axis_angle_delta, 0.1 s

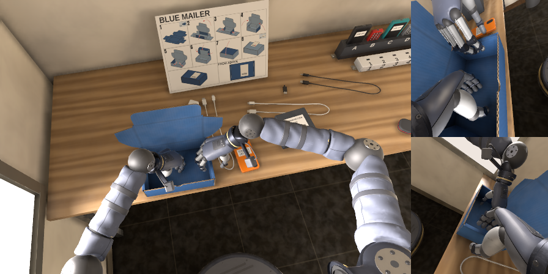R 501 -51 875, -10 7 -99, 26 97 4, 47, tips 15 16 124, 21 78 125, 4 77 125, -12 78 121, -28 80 110. L 545 85 822, -6 16 -98, -36 92 18, 47, tips 15 -16 125, 21 -78 125, 4 -77 125, -12 -78 121, -28 -80 109. Base. Camera 189 93 1777, 42 -16 -89, -37 -93 -1

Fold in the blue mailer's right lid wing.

right position: 1.2 -2.5 3.1; rotation: 0.53 -0.78 -0.33 9.1; gripper: 4.7; thumb: 0.0 0.0 0.0; index: 0.0 -0.1 0.0; middle: 0.0 0.0 0.0; ring: 0.0 0.0 0.0; little: 0.0 0.0 0.0
left position: -0.2 0.2 -1.3; rotation: 0.90 0.43 -0.01 1.8; gripper: 5.3; thumb: 0.0 0.0 0.0; index: 0.0 -1.2 0.1; middle: 0.0 0.0 0.0; little: 0.0 0.0 0.0
base: 0.0 0.0 0.0
